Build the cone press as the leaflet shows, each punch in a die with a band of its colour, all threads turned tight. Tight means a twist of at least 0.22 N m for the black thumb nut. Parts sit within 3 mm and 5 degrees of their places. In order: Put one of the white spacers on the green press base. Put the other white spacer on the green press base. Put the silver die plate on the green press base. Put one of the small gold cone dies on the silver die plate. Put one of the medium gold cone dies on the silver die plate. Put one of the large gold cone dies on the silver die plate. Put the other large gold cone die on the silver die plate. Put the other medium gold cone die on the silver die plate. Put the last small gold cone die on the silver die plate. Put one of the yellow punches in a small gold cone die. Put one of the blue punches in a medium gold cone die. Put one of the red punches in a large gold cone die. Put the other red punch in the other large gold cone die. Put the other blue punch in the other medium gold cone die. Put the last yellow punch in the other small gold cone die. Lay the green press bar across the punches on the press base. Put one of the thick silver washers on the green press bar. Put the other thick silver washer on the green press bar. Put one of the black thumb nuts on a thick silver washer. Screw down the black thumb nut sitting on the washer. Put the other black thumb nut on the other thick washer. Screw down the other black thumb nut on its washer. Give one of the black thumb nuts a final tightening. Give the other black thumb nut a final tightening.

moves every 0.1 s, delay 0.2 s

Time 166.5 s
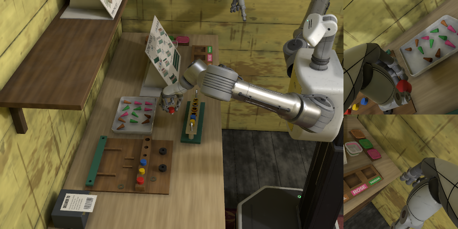C538 R585715738500600500469500595103t509490633i525612635m507613635r489613631e680676713 L504759597499600500600501494020t515469634i525433636m507432635r489453560e538672514

L544501527500501499500t501487497
L536512522t501487497
L526524515t501487497
L513527508t501486496e496512519
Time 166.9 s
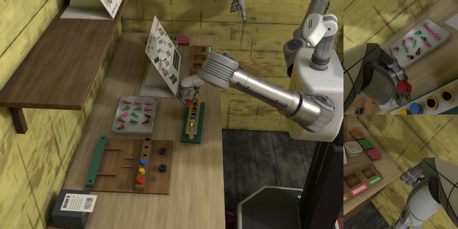C538 R585715738500600500469500595103t509490633i525612635m507613635r489613631e680676713 L520758608500600500600500493020t515469634i525433636m506432635r489453560e539670523

L504523502t501486496e496511511
L501513498t501486496
Lt501486496
Lt500486496
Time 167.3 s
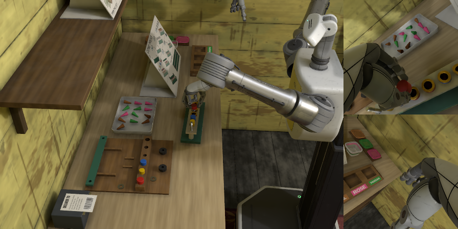C538 R585715738500600500469500595103t509490633i525612635m507613635r489613631e680676713 L524769611500600500600500493020t515469634i525433636m506432635r489453560e537676532

Lt500486496
Lt500486496
L500503499501500500500t500486496
L500506499502500500500t500486496
L501509499t500486496
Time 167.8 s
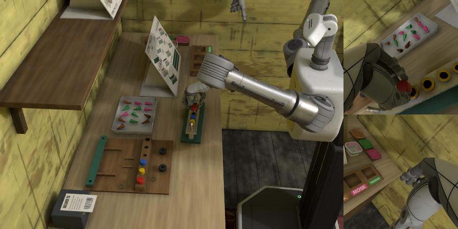C538 R585715738500600500469500595103t509490633i525612635m507613635r489613631e680676713 L524769611500600500600500493020t515469634i525433636m506432635r489453560e536676531

L501509499t500486496
L501508499t500486496
L501507499t500486496
L501507499t500486496
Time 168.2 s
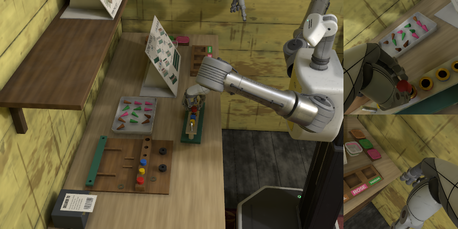C538 R585715738500600500469500595103t509490633i525612635m507613635r489613631e680676713 L524772611500600502600500493020t515469634i525433636m506432635r489453560e535679531

L501507498t500486496
L500505498t500486496
Lt500486496
L501501499t499486496
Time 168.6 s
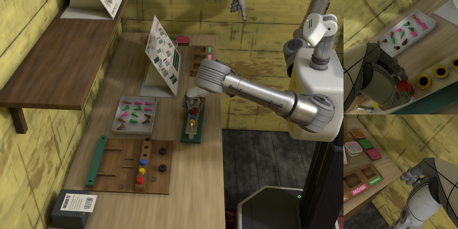C538 R585715738500600500469500595103t509490633i525612635m507613635r489613631e680676713 L524774611500600502600500493020t515469634i525433636m506432635r489453560e534681532

Lt499486496
Lt499486496
Lt499486496
Lt500493498i500504499m500503499
L501501499t500499500i500501500m500501500
Lt500501500i500499500m500499500
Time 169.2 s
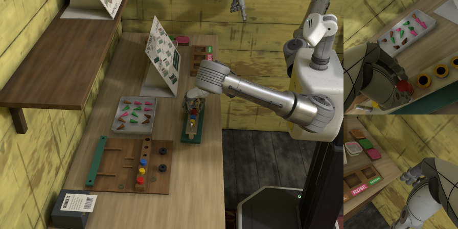C538 R585715738500600500469500595103t509490633i525612635m507613635r489613631e680676713 L524775611500600502600500493020t515469634i526433636m506432635r489453560e534681532

L501502499
L500496499t500501500i500499500m500499500
L500486499i500498500m500498500
L496480490t499504500i500495500m500495500e506481487
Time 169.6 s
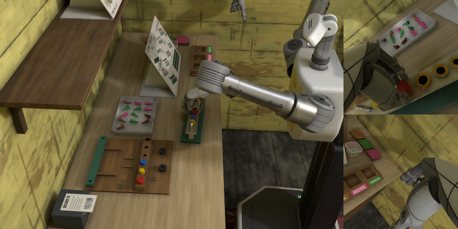C538 R585715738500600500469500595103t509490633i525612635m507613635r489613631e680676713 L524775611500600502600500493024t515471634i526432636m506431635r489453560e534681532

L487481474t499507500i500490500m500491500r500502505e506482472
L479486461t499508500i500490500m500491500r500501505e504488458
L475492454500499500500t499504500r500501506e504493453
L474497452r501501506
